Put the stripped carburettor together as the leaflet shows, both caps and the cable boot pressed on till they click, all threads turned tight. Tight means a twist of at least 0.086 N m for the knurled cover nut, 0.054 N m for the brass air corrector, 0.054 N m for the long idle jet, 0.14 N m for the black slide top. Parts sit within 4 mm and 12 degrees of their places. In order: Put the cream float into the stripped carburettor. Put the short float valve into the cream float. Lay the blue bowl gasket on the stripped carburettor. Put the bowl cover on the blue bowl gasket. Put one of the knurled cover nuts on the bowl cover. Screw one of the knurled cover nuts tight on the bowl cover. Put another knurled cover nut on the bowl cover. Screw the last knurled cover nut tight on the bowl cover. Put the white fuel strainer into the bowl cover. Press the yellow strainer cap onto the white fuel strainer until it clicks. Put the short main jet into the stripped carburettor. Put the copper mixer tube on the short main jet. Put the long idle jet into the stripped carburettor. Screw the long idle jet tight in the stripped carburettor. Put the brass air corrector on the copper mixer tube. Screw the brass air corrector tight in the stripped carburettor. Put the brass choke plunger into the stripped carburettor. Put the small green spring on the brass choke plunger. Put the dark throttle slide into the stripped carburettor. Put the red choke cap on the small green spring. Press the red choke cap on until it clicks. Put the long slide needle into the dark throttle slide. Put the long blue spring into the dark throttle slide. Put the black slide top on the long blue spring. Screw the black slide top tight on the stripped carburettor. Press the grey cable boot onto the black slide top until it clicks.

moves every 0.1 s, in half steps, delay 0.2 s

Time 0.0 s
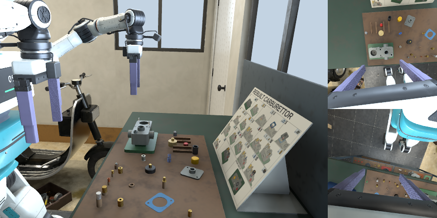C517 R427558387500600500497500600128e402502317 L472552481500600500503500400128e413496526

hold
B500500502
B500500509
B500500517
B500500526
L499500503 B500500534
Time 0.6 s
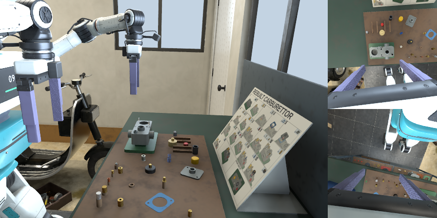C517 R428558389500600500494500600128e405502319 L470552484500600500506500400128e410496527

R501500502 B500500541
B500500548
B500500555
B500500561
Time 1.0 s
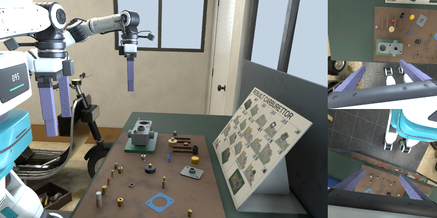C517 R433558400500600500482500598128e419502327 L463552499500600500518500402128e397496535

B500500567
L499500503 B500500571
B500500574
B500500577
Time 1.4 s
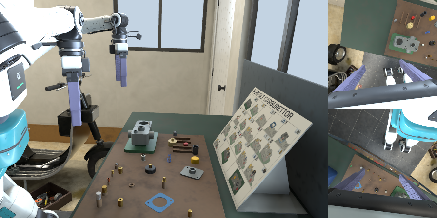C517 R438558419500600500462500592128e439502345 L446552522500600500538500408128e375496544

B500500579
B500500580
B500500580
B500500579
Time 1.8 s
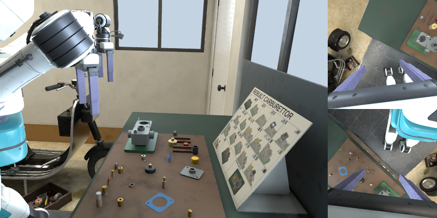C517 R438558442500600500441500580128e457502370 L421552544500600500559500420128e347496547

B500500577
B500500574
B500500570
B500500566
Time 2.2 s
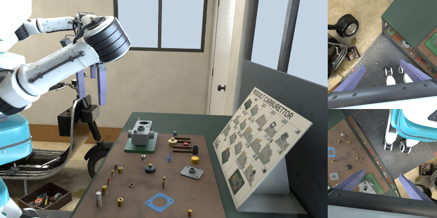C517 R433558464500600500423500564128e469502399 L392552559500600500577500436128e319496544

R500500500 B500500561
B500500555
L502500499 B500500549
B500500542
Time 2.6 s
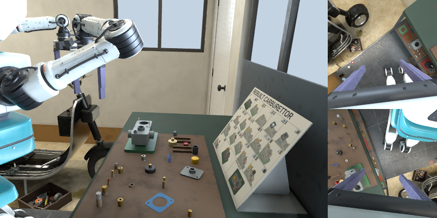C517 R425558480500600500412500548128e473502423 L366552566500600500588500452128e298496537

B500500534
L502500499 B500500526
B500500518
R501500497 L502500499 B500500509
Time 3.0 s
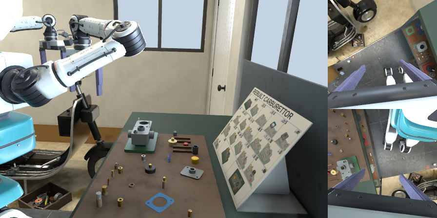C517 R419558488500600500407500538128e473502437 L352552567500600500593500462128e286496531

L502500499 B503500502
R502500499 B512500500
B524500500
B536500500
